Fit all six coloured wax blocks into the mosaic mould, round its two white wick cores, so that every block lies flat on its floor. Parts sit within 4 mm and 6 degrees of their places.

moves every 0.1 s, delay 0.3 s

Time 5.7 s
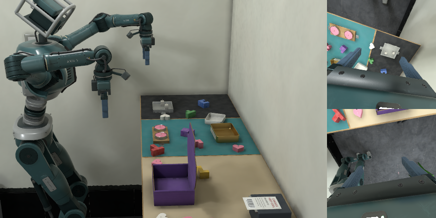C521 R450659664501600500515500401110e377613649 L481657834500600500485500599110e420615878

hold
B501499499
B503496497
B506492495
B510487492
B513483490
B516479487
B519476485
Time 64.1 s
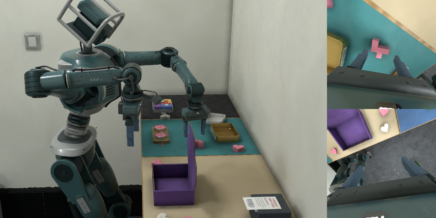C521 R481659604501600500493500400110e407613606 L539717739499600500407499464073e510643805

L502510500
L503512501
L503512501
L501513500
L500514500500500499500
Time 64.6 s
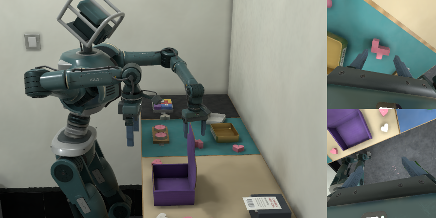C521 R481659604501600500493500400110e407613606 L540719739500600500407500463073e510644805

L500509500
L500504500
hold
L500500500500500500460
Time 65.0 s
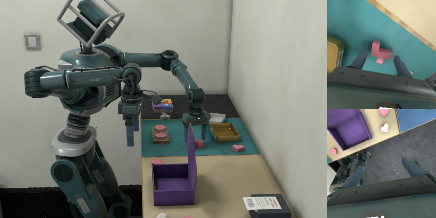C521 R481659604501600500493500400110e407613606 L540724739500600500407500463073e510647804

L500499500500500500460
L500499500500500500460
L500500500500500500460
L500500500500500500490
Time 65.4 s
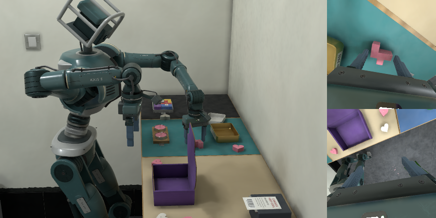C521 R481659604501600500493500400110e407613606 L540725739500600500407500463068e510647804

L500500500500500500490
L500500500500500500490
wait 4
L500489500
L500476502500499500500
L497462511500492500500
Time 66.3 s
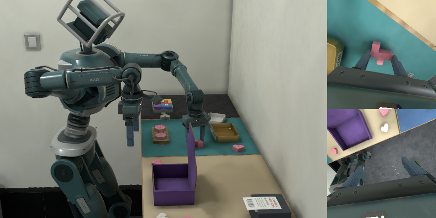C521 R481659604501600500493500400110e407613606 L540725739500600500407500463058e510647804

L492458524500484500500
L486467542500473500500
L481482556500464500500
L479494564500459501500e471491558
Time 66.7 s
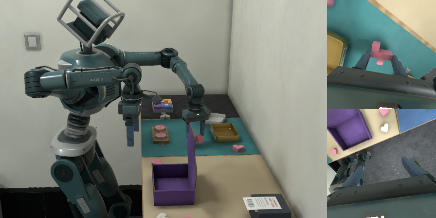C521 R481659604501600500493500400110e407613606 L540717740500600500409500460058e510643807

L478499566500458501500e465494557
L478500566500458500500
L478500565501458500500
L478501565501457501500
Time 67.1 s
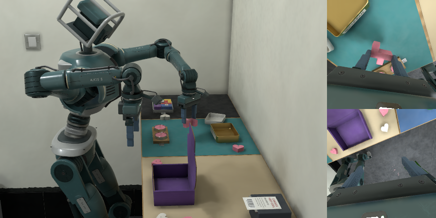C521 R481659604501600500493500400110e407613606 L533707761501600500437500423058e501636828

L478501565500457501500
L478500565500458500500
L478500565501458500500
L478500565501458500500
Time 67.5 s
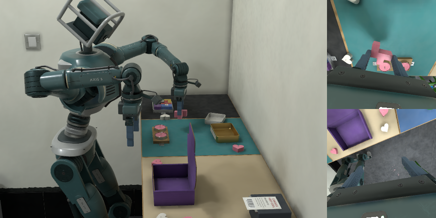C521 R481659604501600500493500400110e407613606 L524707788501600500492500400058e482637850

L478500565500458500500
L478500565500458500500
L478500565500458500500
L478500565501458500500e451515501
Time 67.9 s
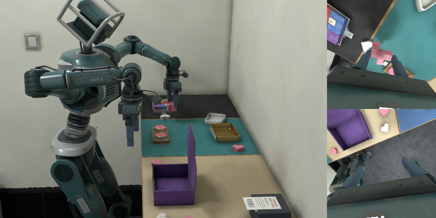C521 R481659604501600500493500400110e407613606 L514707815501600500551500414058e457642863

L479500564501459500500
L481504558500462500500
L483508551500467500500
L489513534501479500500
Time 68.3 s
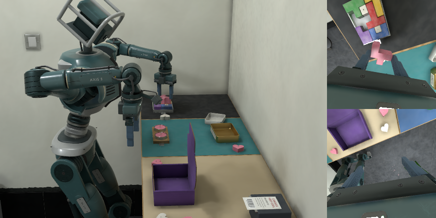C521 R481659604501600500493500400110e407613606 L505707842501600500591499459058e433647866

L495516517501490500500
L498512505
L500505501500499500500
hold
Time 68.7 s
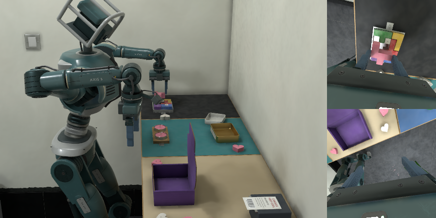C521 R481659604501600500493500400110e407613606 L498710863501600500600499504058e422650865

hold
hold
L499503499
L499507498
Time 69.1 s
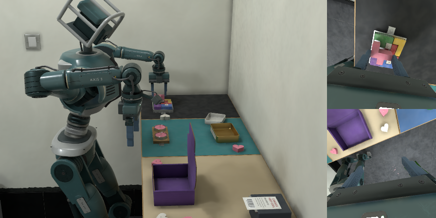C521 R481659604501600500493500400110e407613606 L497713864501600500600499507058e422650865

L499509499
L500508499
L500507500
L500507500
L500509500e503502500
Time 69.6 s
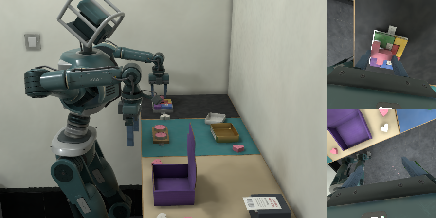C521 R481659604501600500493500400110e407613606 L497716864501600500600499507058e422649865

L500511500e502503500
L500510500
L500508500
L500504500
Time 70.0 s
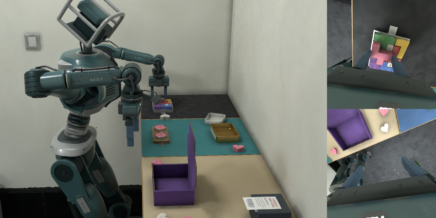C521 R481659604501600500493500400110e407613606 L497719864501600500600499507058e423649865

hold
L500500500
hold
L500500500499500500510
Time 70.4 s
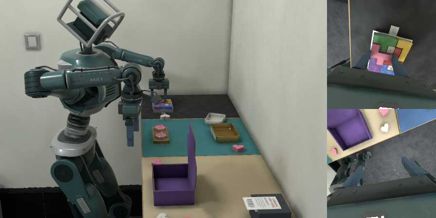C521 R481659604501600500493500400110e407613606 L497722864501600500600499507058e423650865

L500500500499500500506
L500500500500500500500
hold
L500498500
L500490500
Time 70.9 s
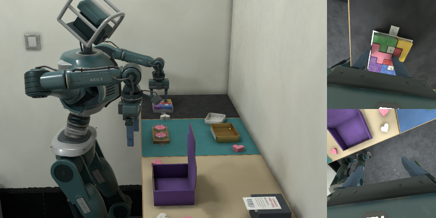C521 R481659604501600500493500400110e407613606 L497723864501600500600499507064e423650865

L500479500500500500514
L500469500
L500464500500500501527
L500463500e499502500
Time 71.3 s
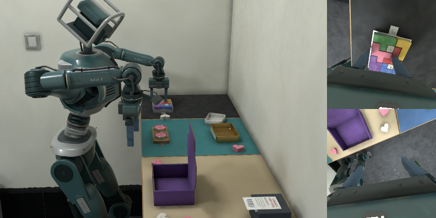C521 R481659604501600500493500400110e407613606 L497720864501600500600499507064e423650865

L500464500499500501521e502503500
L500466500e502503500
L501468501500500500509
L500476500
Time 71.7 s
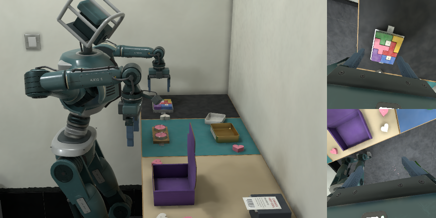C521 R481659604501600500493500400110e407613606 L497705864500600500600500507097e422650865

L500483500
L500492500
hold
L500500500
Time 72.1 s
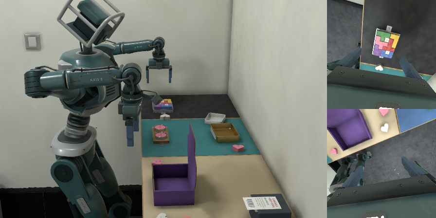C521 R481659604501600500493500400110e407613606 L497693864500600500600500507110e422650865

hold
hold
hold
hold
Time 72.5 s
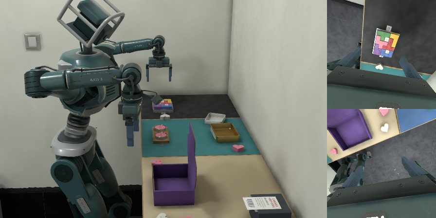C521 R481659604501600500493500400110e407613606 L497692864500600500600500507110e423650865

hold
hold
hold
hold
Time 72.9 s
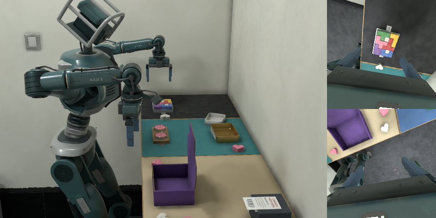C521 R481659604501600500493500400110e407613606 L497692864500600500600500507110e423650865

done
